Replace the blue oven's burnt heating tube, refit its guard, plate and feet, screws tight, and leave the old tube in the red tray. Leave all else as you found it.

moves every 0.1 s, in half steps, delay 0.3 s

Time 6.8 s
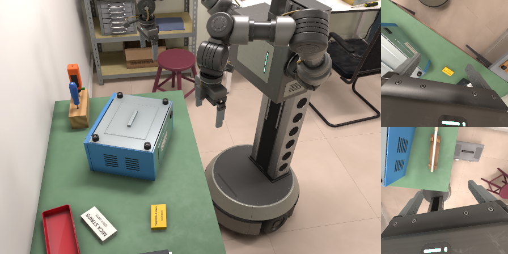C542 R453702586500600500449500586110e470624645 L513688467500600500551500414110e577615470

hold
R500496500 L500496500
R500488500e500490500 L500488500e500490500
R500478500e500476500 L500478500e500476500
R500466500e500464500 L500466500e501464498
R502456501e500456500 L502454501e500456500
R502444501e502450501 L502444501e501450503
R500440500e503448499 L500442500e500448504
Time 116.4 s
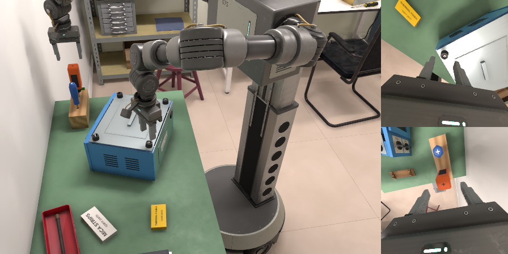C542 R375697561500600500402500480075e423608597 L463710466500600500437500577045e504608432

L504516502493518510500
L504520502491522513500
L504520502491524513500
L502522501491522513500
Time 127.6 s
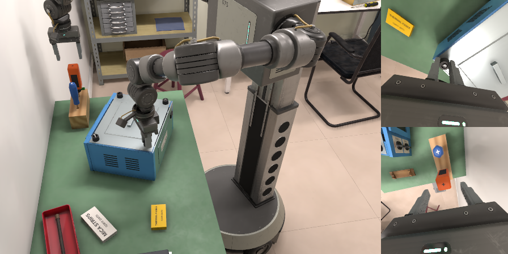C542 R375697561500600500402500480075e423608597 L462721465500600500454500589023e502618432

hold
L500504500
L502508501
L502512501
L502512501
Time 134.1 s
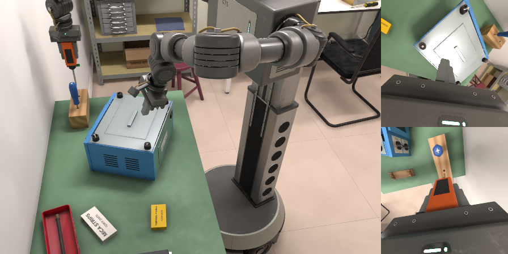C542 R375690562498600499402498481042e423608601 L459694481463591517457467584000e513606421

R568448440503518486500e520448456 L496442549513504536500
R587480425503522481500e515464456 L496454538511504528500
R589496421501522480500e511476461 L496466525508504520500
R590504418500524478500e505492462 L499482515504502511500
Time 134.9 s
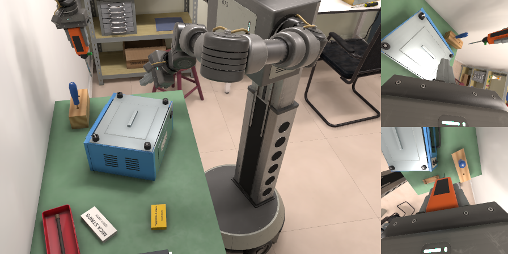C542 R399673541517599499401517503042e429592588 L457677495436571529474444579000e516605419

R596508411496526478500e488532483
R596508411494526477500e486538484
R594508411492526476500e485544486
R592506414491524478500e484550487
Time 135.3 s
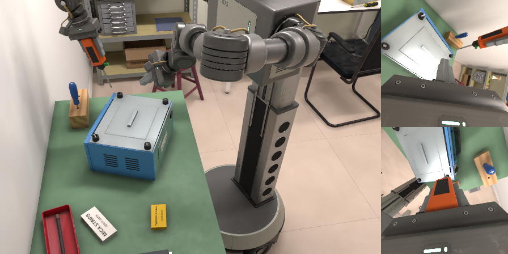C542 R417674525531595494407531519042e428595583 L457677495436571529474444579000e516605419

R585506419492522480500e486548488
R569502434492518485500e489540490
R548502453495514488500e492530494
R526500475496508494500e495520497
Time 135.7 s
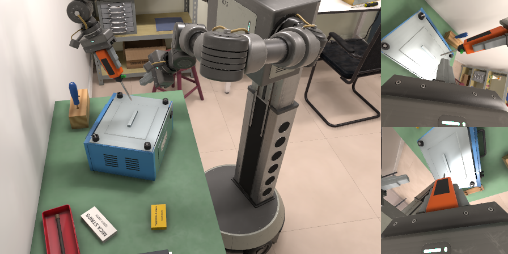C542 R434676509542589484416545532042e425604580 L457677495436571529474445579000e516605419

R512500490497504496500e497508501
hold
hold
hold
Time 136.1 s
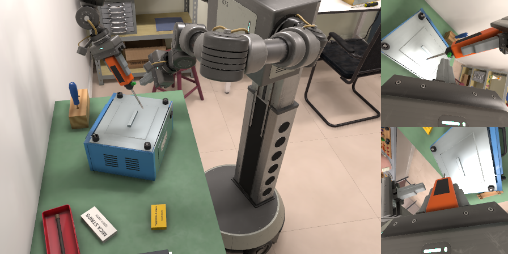C542 R441676503545587479421550536042e424608579 L457677495436571529474444579000e516605419

L487508507
L476516513
L470518514
L473514513
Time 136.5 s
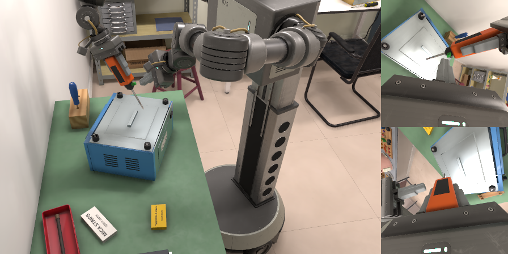C542 R441677503545587479421550536042e424608579 L456678495436571529474445579000e515605419

L479512512
L484510510
L491506504
L497502501
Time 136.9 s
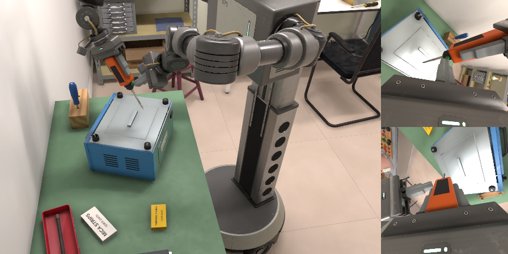C542 R441677503545587479421550536042e424608579 L451681498436571529474445579000e512609421

L509494496
L520488492
L525484490
L525486490
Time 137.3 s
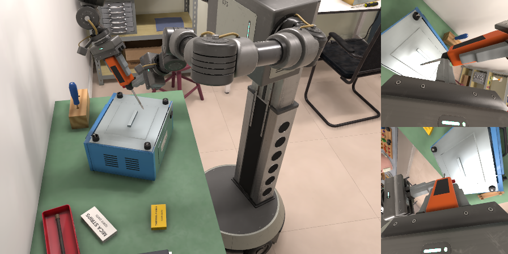C542 R441677503545587479421550536042e424608579 L450682498436571529474445579000e511610422

L517490493
hold
hold
hold
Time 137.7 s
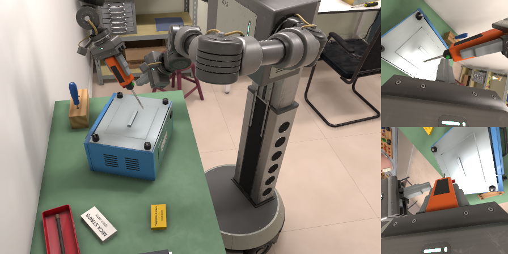C542 R441677503545587479421550536042e424608579 L454679496435571529474444579000e514607420

R495498515502496505500 L510504485499500497500
R489500530505492512500 L521508466497500492500
R481502551508488520500 L538514438496498487500e544488462
R476502566512484526500 L549516419494496481500
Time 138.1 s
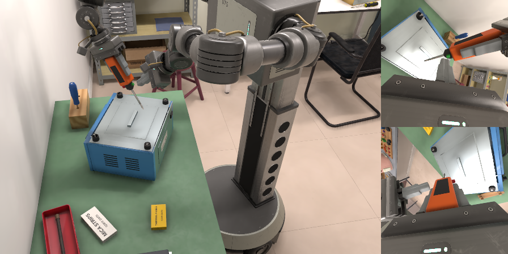C542 R441677503545587479420549535042e424607580 L455679496436571529474445579000e514607419

R470504579513480533500 L558520406494496477500
R470502583512478535500e514448534 L563522402491498473500
R467504584510478534500e519444538 L563522400490498475500
R467502580510478534500e519448538 L563522397490498475500
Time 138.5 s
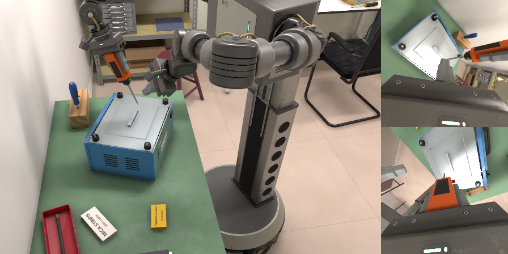C542 R436678515531594489410533529042e425602584 L463682482444579525466451580000e524605411

R471502568507480535500 L564524398490498475500
R476502553506480532500 L563522397488500474500
R483508543505488521500 L563522397488500474500e560494474
R487512534502494510500 L563522397488502474500e555492480
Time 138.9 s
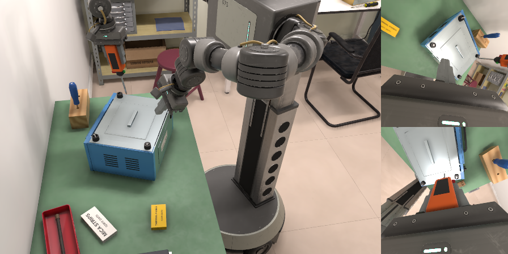C542 R430679530510600498402510517042e428593591 L475687462458589519458462583000e539605402

R494510521 L563522397488502474500
R497504510500500500500 L563520400488502474500
R501500503 L564520398487502473500
L563520397486502475500
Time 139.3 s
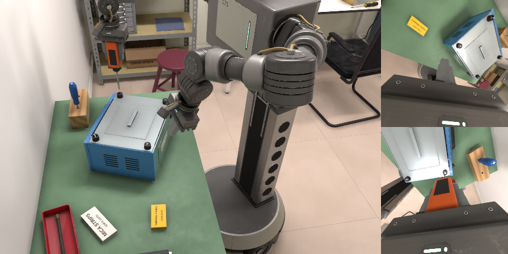C542 R427681537500600499401500511042e429592596 L487691442473596513454476585000e550604397

L561520401487504476500e528494494
L556518410488504479500e519494498
L545512428489504481500e513498497
L531508451491502487500e505502498
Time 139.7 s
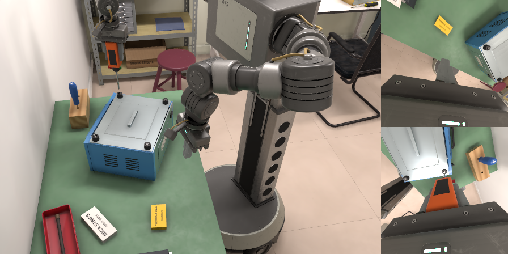C542 R427681537500600500401500512042e428592596 L499695423490599506453490588000e558605394

L518504473
hold
L501500498
hold
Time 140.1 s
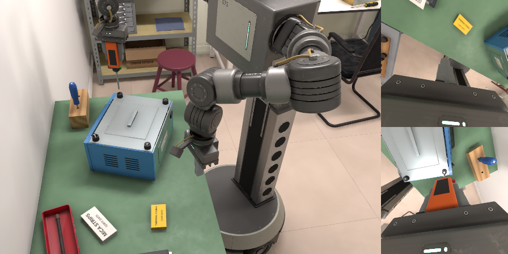C542 R427681537500600500401500512042e428592596 L506697412499600500454499589000e560604394

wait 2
R501510498
R503520499
R503526499
R500522500
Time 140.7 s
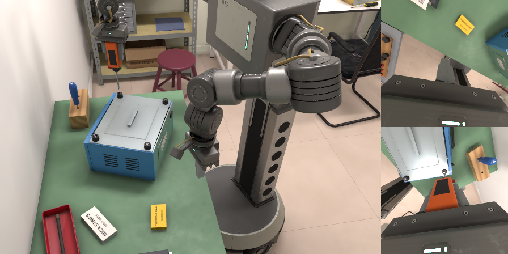C542 R427681537500600500401500512042e428593595 L506697412499600500454500589000e560604394

R500520500
R502516501
R502516501
hold
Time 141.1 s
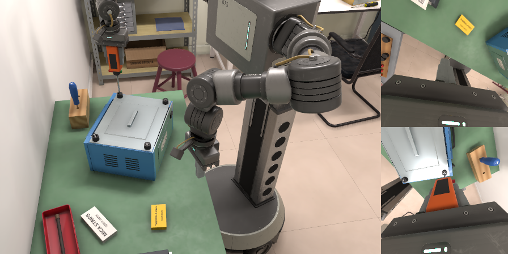C542 R427686537500600500401500512042e427596595 L506697412499600500454500589000e560604394

hold
R497518501
hold
hold
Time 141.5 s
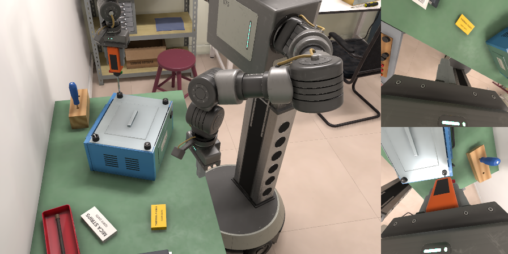C542 R427686537499600500401499512042e427596594 L507697412499600500454500589000e560604394

hold
R500516500
hold
R499518502
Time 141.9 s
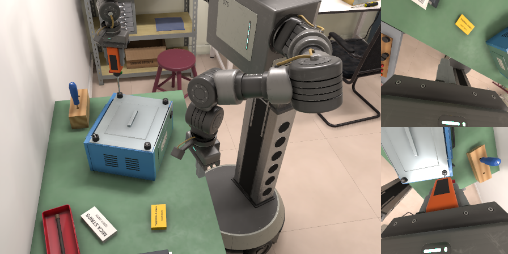C542 R427686537499600500401499512042e427596594 L507697412499600500454500589000e560604394

hold
R497518501
hold
R497518501
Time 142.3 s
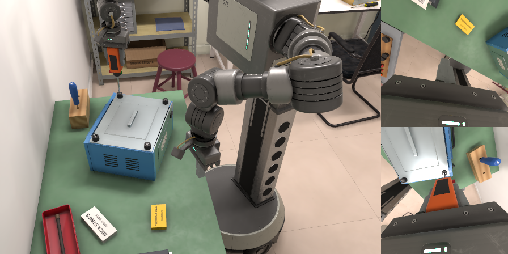C542 R427686537499600500401499512042e427596594 L507697412499600500454500589000e560604394

hold
R499520502
hold
hold
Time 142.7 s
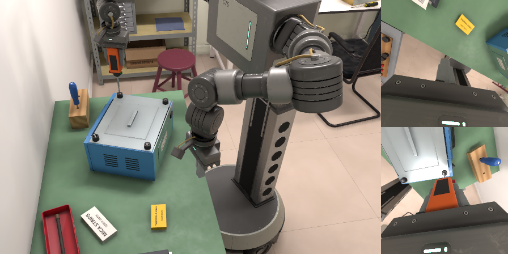C542 R427687537500600500401500512042e427596594 L507697412499600500454500589000e560604394

hold
hold
hold
hold
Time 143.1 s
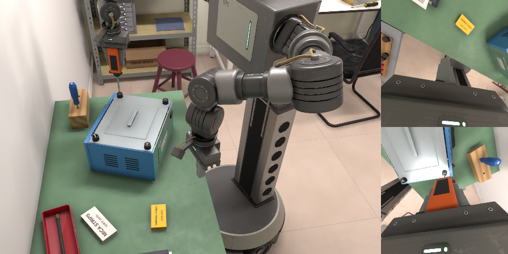C542 R427687537499600500401499512042e427596594 L507697412499600500454500589000e560604394

hold
hold
hold
hold
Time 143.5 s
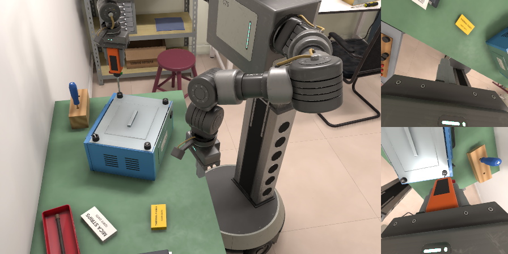C542 R427687537499600500401499511042e427596594 L507697412499600500454500589000e560604394

hold
hold
hold
hold
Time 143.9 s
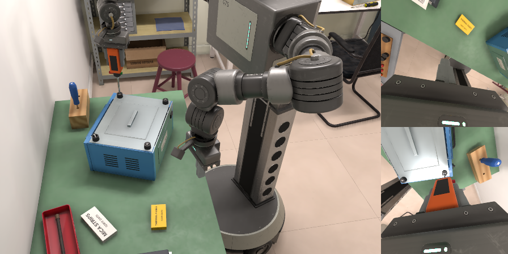C542 R427687537499600500400499510042e427596594 L507697412499600500454500589000e560604394

hold
hold
hold
hold
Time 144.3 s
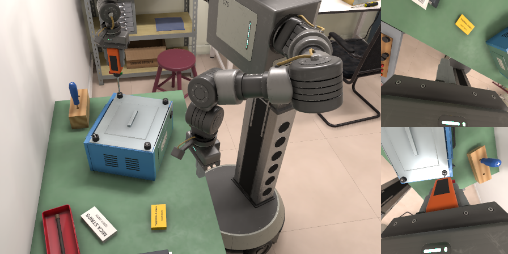C542 R427687537499600500400499510042e427596594 L507697412499600500454500589000e560604394

R499512502499500497500
R499508502499496497500
R499506502501494498500
R500502500500492500500
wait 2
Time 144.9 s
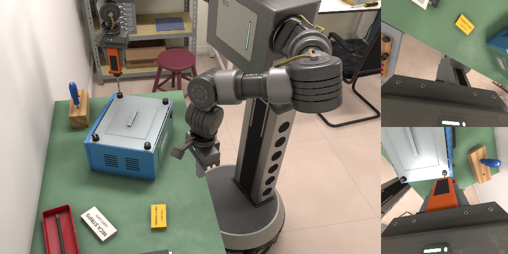C542 R427687537500600500400500508042e427596594 L506697412499600500454500589000e560604394

hold
R499488502
R498472499e508480502
R498454490500498500500e513468496
R497448474e515466479
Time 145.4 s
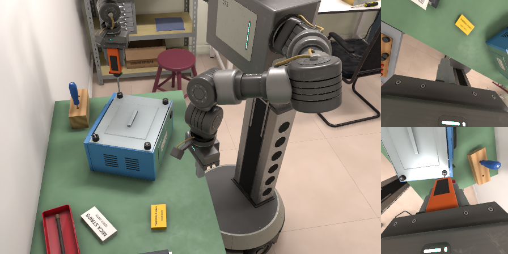C542 R427687537500600500400500506042e427596594 L506697412499600500454500589000e560604394

R491462437500494500500e513476444
R483484404500490500500e511492407
R478500382500486500500e512504386
R477504377500486500500e520508380
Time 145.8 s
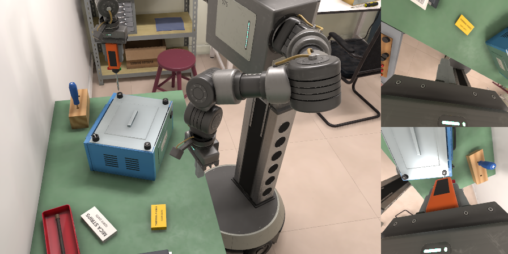C542 R426679534500600500400500505042e429591590 L506697412499600500454500589000e560604394

R478502377500486500500e527510379
R479500380499488502500e535514377
R479498380499488502500e546518376
R478500382499488502500e555526371
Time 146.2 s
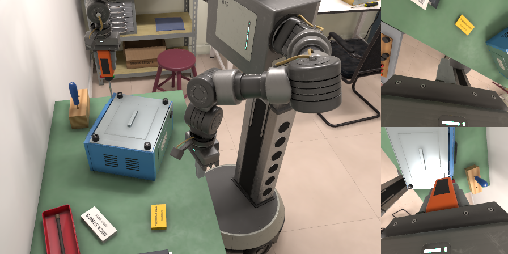C542 R422679512501600501400501496042e433592568 L506697412499600500454500589000e560604394

R478502384499488502500e565536369
R478504391499488502500e575546372
R484506416499490502500
R492508445
